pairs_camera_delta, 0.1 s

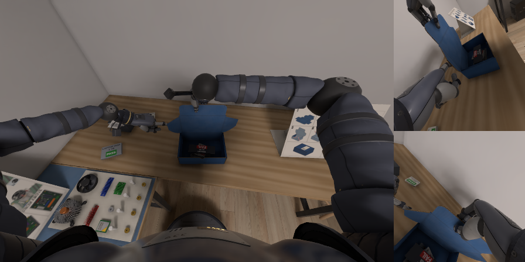R -5 -99 577, 0 54 84, -12 -84 53, 0, tips 15 39 124, 21 52 124, 4 51 125, -13 49 122, -28 50 109. L -219 10 673, 13 57 81, -93 34 -9, 0, tips 30 -83 87, 25 -143 96, 5 -35 69, -9 -29 67, -18 -28 71. Base. Head -1 52. Camera 665, 0 -61 -79

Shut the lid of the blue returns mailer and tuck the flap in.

R: position x=+0 y=+1 z=+3 rotation rx=-0.1 ry=+0.0 rz=+0.2 thumb thumb_x=+4 thumb_y=+26 thumb_z=-12 index index_x=-1 index_y=-12 index_z=-5 middle middle_x=+0 middle_y=-8 middle_z=-4 ring ring_x=+1 ring_y=-5 ring_z=-2 little little_x=+0 little_y=+0 little_z=+0 | L: position x=+19 y=+26 z=-17 rotation rx=+0.0 ry=-4.0 rz=-5.1 thumb thumb_x=+0 thumb_y=+0 thumb_z=+0 index index_x=+3 index_y=+3 index_z=+5 middle middle_x=+0 middle_y=-1 middle_z=-2 ring ring_x=-1 ring_y=-2 ring_z=-2 little little_x=+2 little_y=-1 little_z=-3 | base forward=+0 left=+0 turn_left=+0.0
